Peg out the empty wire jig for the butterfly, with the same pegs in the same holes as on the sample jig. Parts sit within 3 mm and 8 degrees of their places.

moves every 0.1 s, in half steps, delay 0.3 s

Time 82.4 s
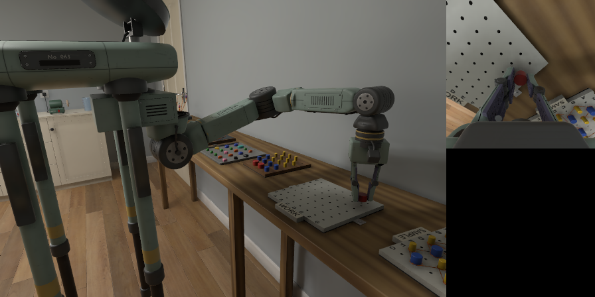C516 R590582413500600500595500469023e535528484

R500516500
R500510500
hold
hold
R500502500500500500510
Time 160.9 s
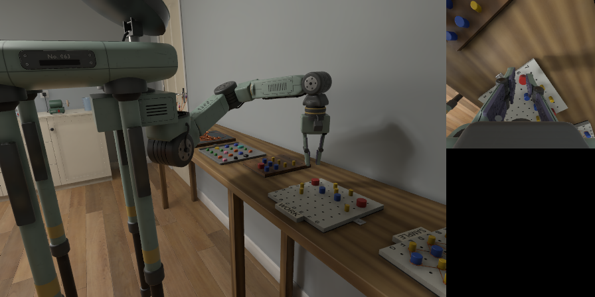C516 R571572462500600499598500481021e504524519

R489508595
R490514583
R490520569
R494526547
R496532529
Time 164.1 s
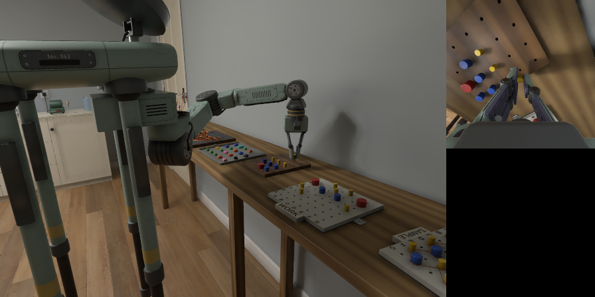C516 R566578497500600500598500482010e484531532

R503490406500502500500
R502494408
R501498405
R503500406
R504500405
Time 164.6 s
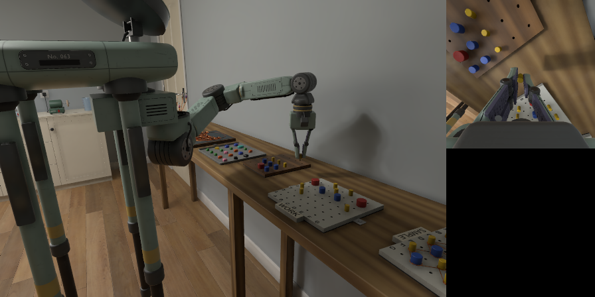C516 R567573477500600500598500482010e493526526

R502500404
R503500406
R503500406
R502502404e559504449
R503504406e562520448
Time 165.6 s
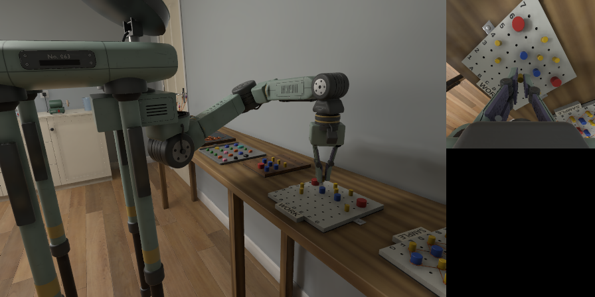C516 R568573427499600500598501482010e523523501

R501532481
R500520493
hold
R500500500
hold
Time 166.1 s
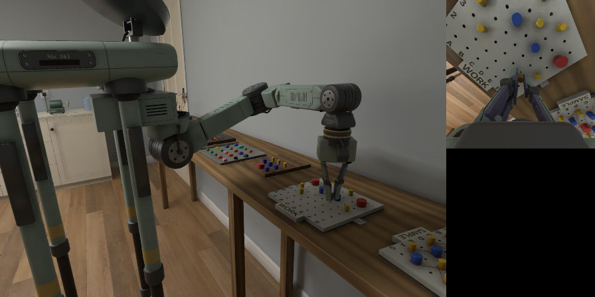C516 R569580410500600500598500482010e530525492

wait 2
R500506500
R500514500
R498518499
R500516500
R500516500
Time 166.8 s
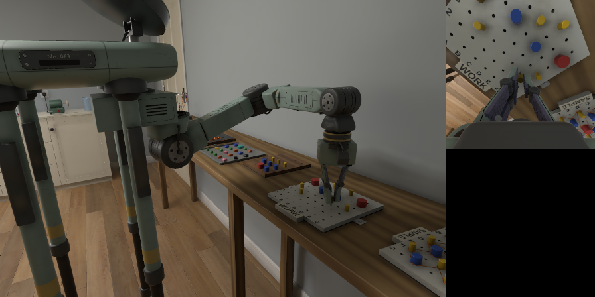C516 R569581410500600500598500482010e530525492

R500516500
R500510500
hold
hold
R500500500500500500510
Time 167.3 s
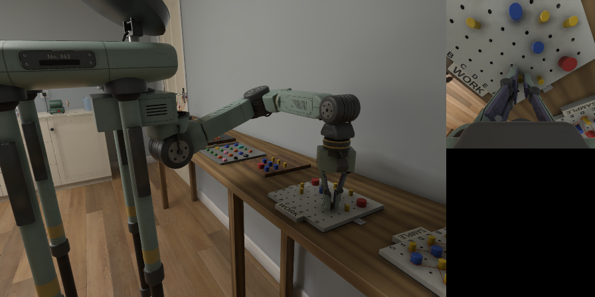C516 R568586410500600500598500482009e531527492

R500500500500500500508
hold
hold
R500494500
R500480500
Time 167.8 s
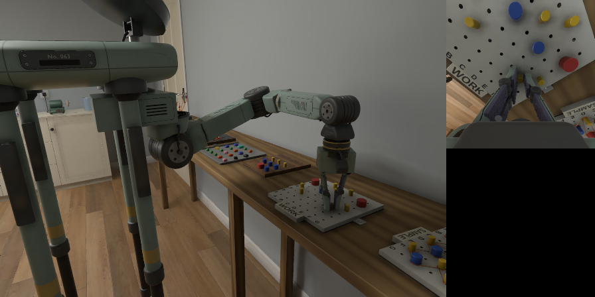C516 R569586410500600500598500482017e531528492

R499468502
R497458508
R494460523500500500508
R488466541
R482476560
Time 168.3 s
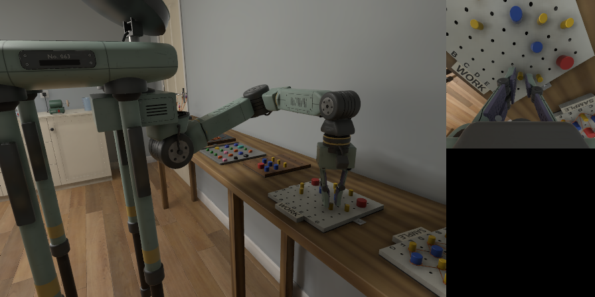C516 R568582410500600500598500482018e530526492

R476482579
R473488589
R472492591
R472494591
R470498597
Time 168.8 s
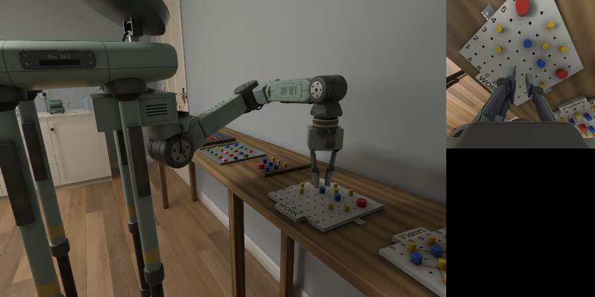C516 R564574423500600500598500482021e522523503

R472500595
R473500594
R472500595
R473500594
R471502592
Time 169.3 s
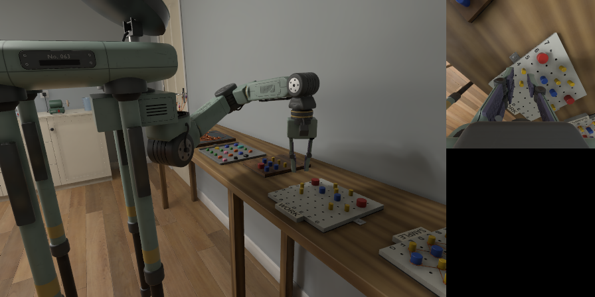C516 R557573447500600499598499482026e503526521

R470502594e410488527
R472500595e413484519
R473498594e423506519
R474502592e425502513
R472508591e423488504
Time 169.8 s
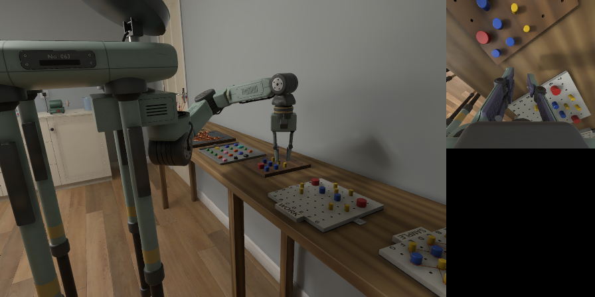C516 R548573475500600499598500481026e480530532

R473514579e436498504
R480520567
R485526548
R491532526
R496526512
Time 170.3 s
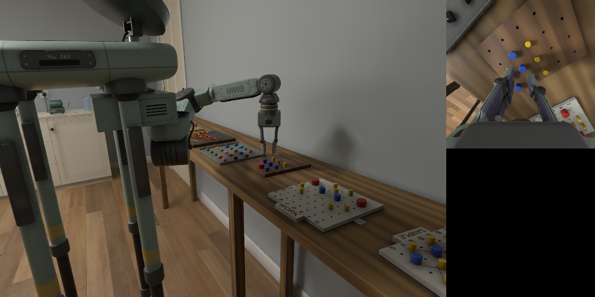C516 R540574500500600499598500481026e459530535

R499514504
hold
hold
hold
R501510498
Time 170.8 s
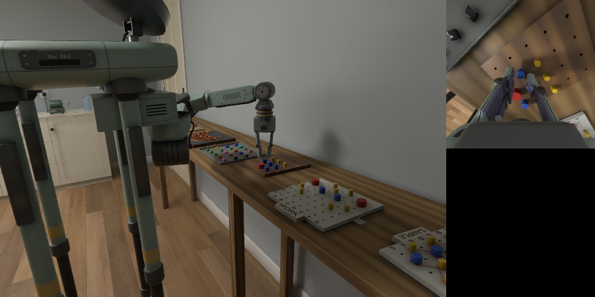C516 R538581508500600500598500481026e454534537

R503520500
R502524501
R500520500
R498512499
hold
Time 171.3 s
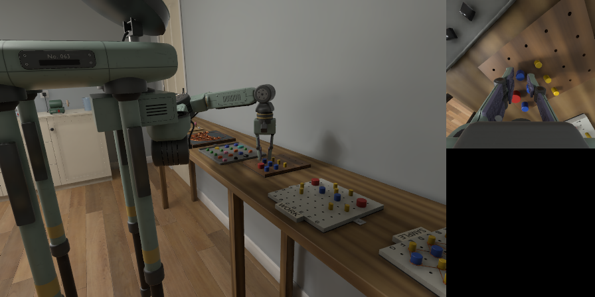C516 R539584507500600500598500482026e454535537

hold
R500500500500500500474
hold
hold
hold
hold
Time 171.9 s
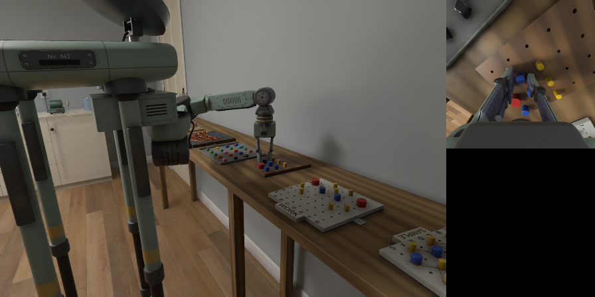C516 R538586507500600500598500482025e454537537

hold
hold
hold
R502486501
R500472500
R502462494
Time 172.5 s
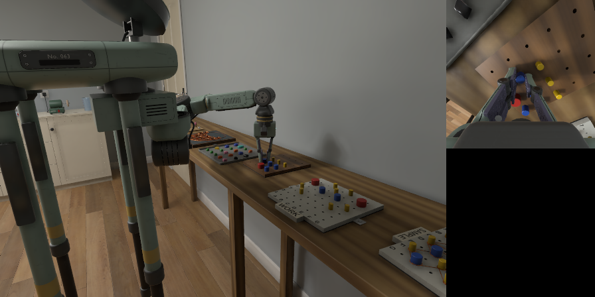C516 R538586507500600500598500481016e454537537

R503458485
R507462466
R511470447
R516478426
R519486411
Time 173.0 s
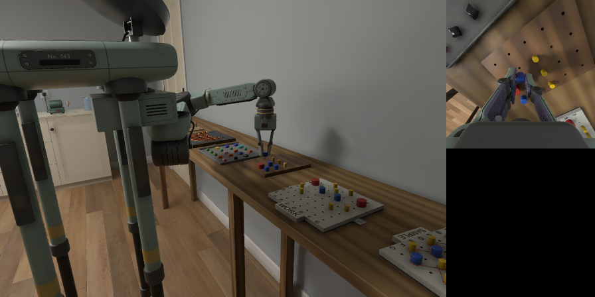C516 R539578506500600500598500482016e455533536

R522492403
R523494399
R521498397
R521500397
R521500397e584490469
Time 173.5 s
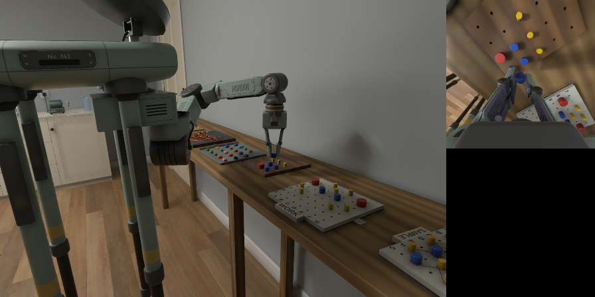C516 R544572482500600500598500481016e469525533

R522500400e590506466
R523500399e589500458
R523500399e592506450
R521500397e592514447
R523504399e586506438
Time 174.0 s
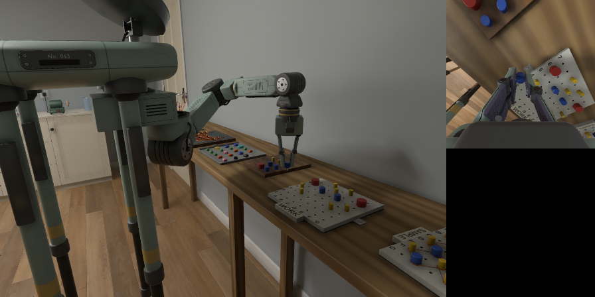C516 R550572454499600500598501481016e492521525

R522508400
R520510406
R516516418e555506441
R514524436e551534455
R509530460e537538475
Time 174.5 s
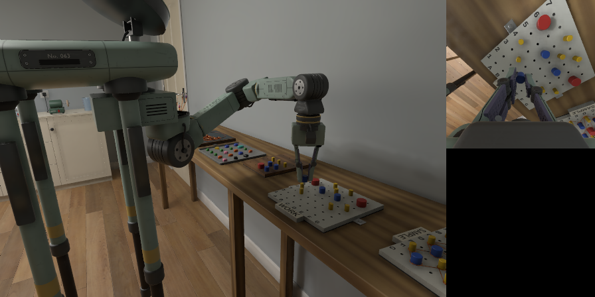C516 R556573426499600500598501482016e516521508

R505532479
R502520494
R500506500
hold
R500500500
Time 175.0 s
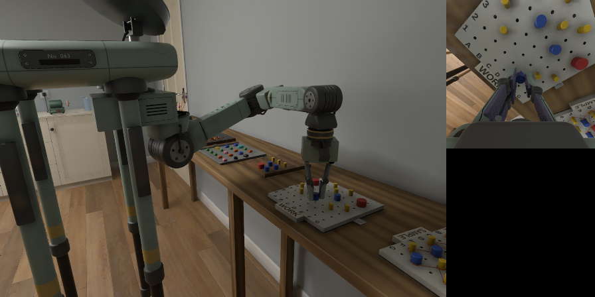C516 R559580413500600500598500481016e527526497

hold
R500508500
R500514500
R500516500
R500516500
R500516500
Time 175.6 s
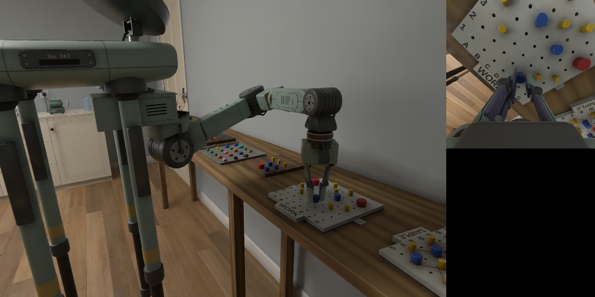C516 R559582413500600500598500481016e528527498

R500516500
R500510500
hold
hold
R500502500500500500510
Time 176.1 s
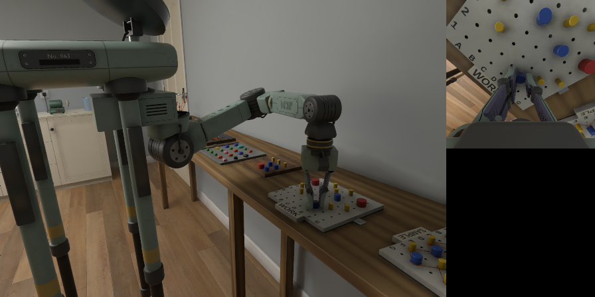C516 R559586413500600500598500481016e528529498

R500502500500500500508
hold
hold
R500492500
R500480500
R499468504
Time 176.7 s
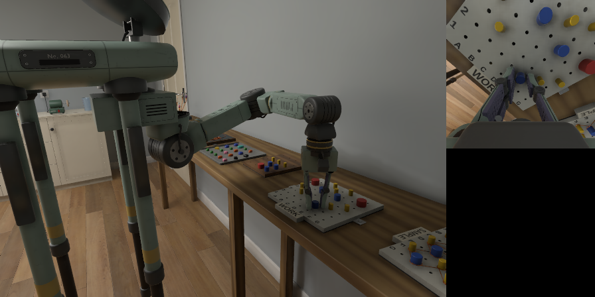C516 R559586413500600500598500481024e528529498

R497458508
R494458523500500500509
R487466542
R479476564
R474484582
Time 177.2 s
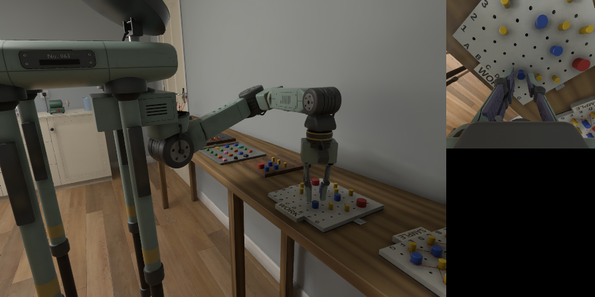C516 R559580414500600500598500482024e527526498

R471488592
R469492598
R467494602
R469498598
R469500598e411510552
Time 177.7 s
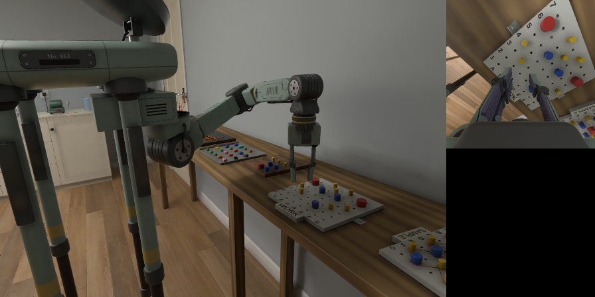C516 R554573430500600499598500481033e513526513

R468502600e399496546
R466500599e399498539
R469500598e397490527
R469504598e399496521
R469508596e412510516
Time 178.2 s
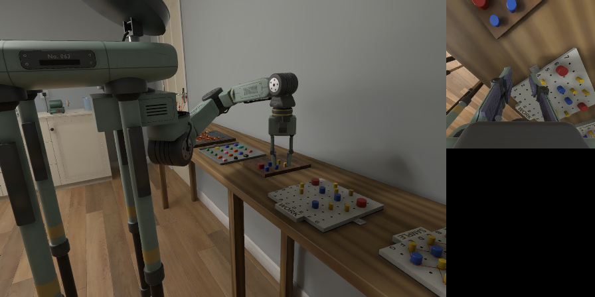C516 R544572460500600499598499481033e488530530

R473514586e415498509
R479520571e432496503
R483526552502498501500e456510503
R490532527e478518504
R495528514
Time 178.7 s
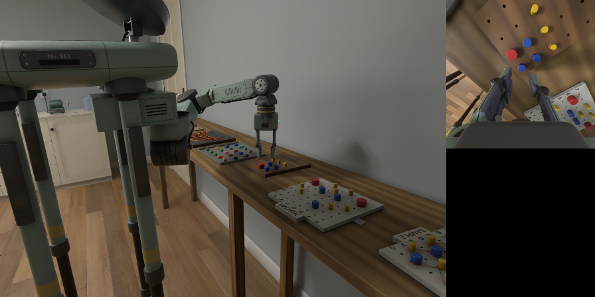C516 R536574486500600499598500481033e461530535

hold
hold
hold
hold
R502512501
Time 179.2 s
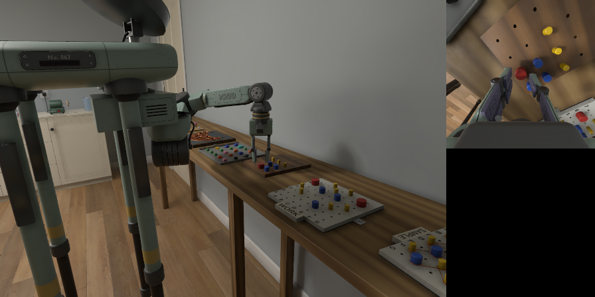C516 R533580494500600499598500482033e454533536

R503526500
R503528500
R500520500
R498510499
hold
R500500500
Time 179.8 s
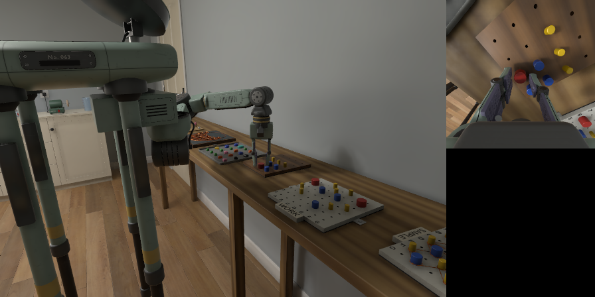C516 R533584494500600500598500482033e455535537

R500500500500500500467
hold
R500500500
hold
hold
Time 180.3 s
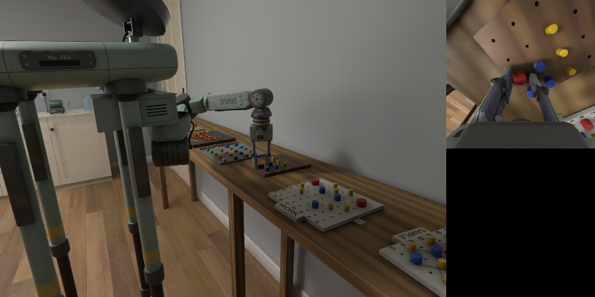C516 R533586494500600500598500482033e454536537

hold
hold
hold
R500486500
R500472500
R503462495500496500500
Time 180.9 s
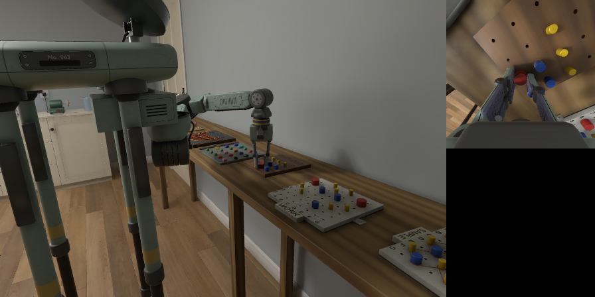C516 R533586494500600500598500482023e454536537

R506460487500490500500
R514462473500486500500
R523472457500484500500
R533480440500482500500
R539484425500482500500
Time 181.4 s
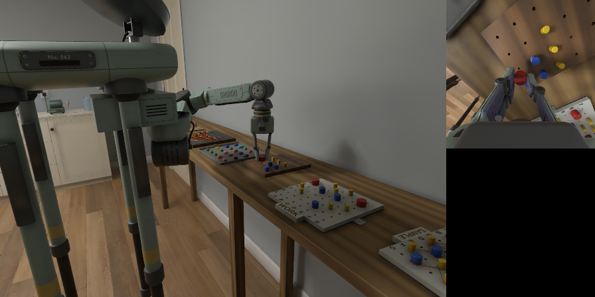C516 R534577492500600500599500487023e456531536

R541490419500482500500
R542492417500482500500e583480476
R544496418498482499500e591500476
R544500414498482499500e592502470
R543500415498482499500e593512466
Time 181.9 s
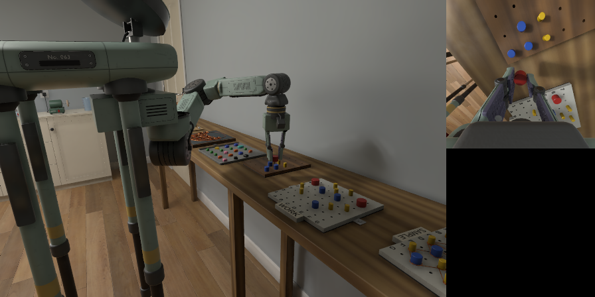C516 R543573475499600500600501503023e473521531

R543500415500482497500e589506458
R545504416500482497500e578490450
R543504415500482500500e580500446
R541506419500482500500e580520449
R540512423498482499500e570514447
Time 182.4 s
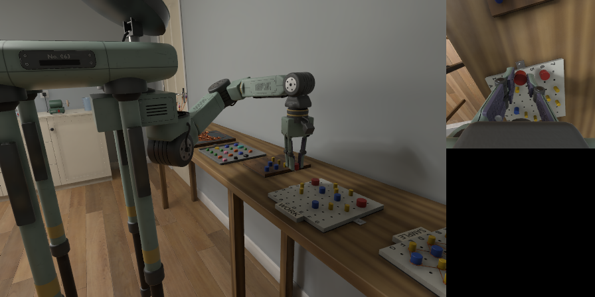C516 R556572450499600500598501522023e498521521

R534518436500482497500e548500453
R526522450500482497500
R518528468498484499500
R510530483498488499500
R503520492
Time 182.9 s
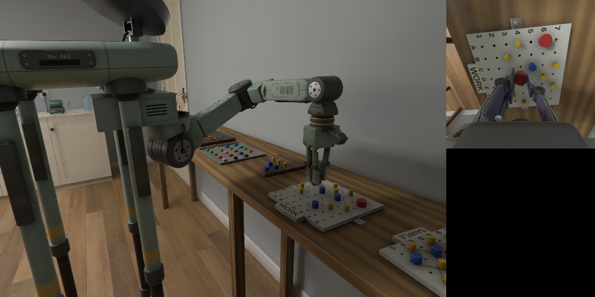C516 R566575431499600500593501537023e518522506

R500506500500498500500
hold
R500500500
hold
R500508500
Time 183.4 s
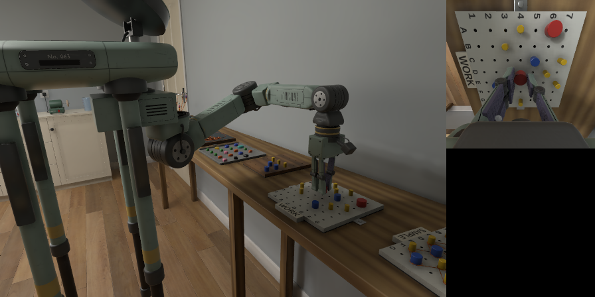C516 R568581426500600500589501545023e522524503

R500514500
R501516498
R500514500
R500516500
R500516500
R500510500
